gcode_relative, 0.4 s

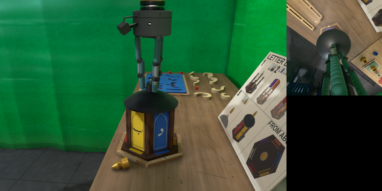R 403 -354 199, 2 1 -100, -5 -100 -1, 36. Base. Camera -200 -404 383, 93 11 -34, 12 -99 0

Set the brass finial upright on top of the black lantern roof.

G91 G1 X0.1 Y0.1 Z1.9 A0.0 B0.0 C0.0 S44.9
